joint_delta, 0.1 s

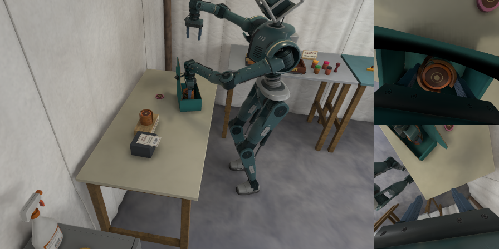R joints 104 54 -83 96 101 -107 -16, 460 -280 365, 0 1 -100, 87 -49 0, 72. L joints 63 -1 -74 58 58 -88 57, 516 -36 71, 2 -1 -100, 1 -100 1, 77. Torso joints 456. Base. Camera 727 1477 1011, -11 -78 -62, -99 12 3

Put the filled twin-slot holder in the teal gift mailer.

R500500500501500500500500 L486493495477490522490495
